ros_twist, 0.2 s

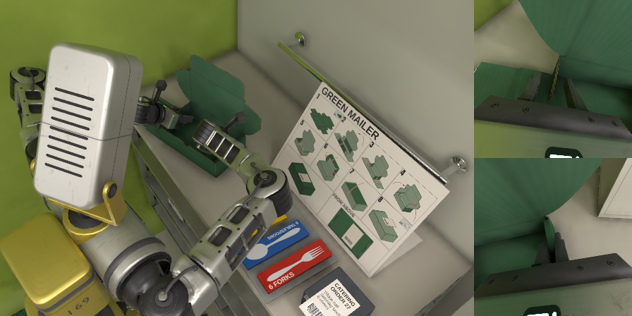R 513 115 39, 57 8 -82, 14 -99 0, 9. L 480 339 37, 76 9 -64, 12 -99 0, 46. Base. Camera -44 -507 1036, 42 47 -78, 74 -67 0

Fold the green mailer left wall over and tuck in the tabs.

right_twist: {linear: {x: 0.000, y: 0.000, z: 0.000}, angular: {x: 0.00, y: 0.00, z: 0.00}}
right_gripper: {position: 0.000}
left_twist: {linear: {x: 0.000, y: 0.000, z: 0.000}, angular: {x: 0.00, y: 0.00, z: 0.00}}
left_gripper: {position: 0.046}
cmd_vel: {linear: {x: 0.000, y: 0.000}, angular: {z: 0.00}}
